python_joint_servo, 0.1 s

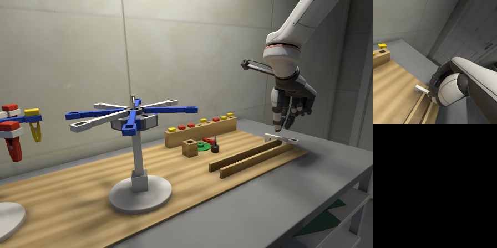R joints 3 26 107 -73 44 99, 682 -146 94, 12 -2 -99, 43 -90 7, 23, tips 21 45 177, 33 89 178, 9 89 178, -14 57 94, -30 55 84. Torso joints 461. Base. Camera 64 407 329, 91 -31 -29, -33 -94 -2
arm.servo_j([0.056, 0.448, 1.870, -1.275, 0.769, 1.734])
arm.gripper.move(0.023)
arm.move_thumb(0.021, 0.045, 0.177)
arm.move_index(0.033, 0.089, 0.178)
arm.move_middle(0.009, 0.089, 0.178)
arm.move_ring(-0.014, 0.057, 0.094)
arm.move_little(-0.030, 0.055, 0.084)
torso.move(0.461)
base.move(0.000, 0.000, 0.000)

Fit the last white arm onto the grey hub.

arm.servo_j([0.058, 0.456, 1.871, -1.283, 0.762, 1.747])
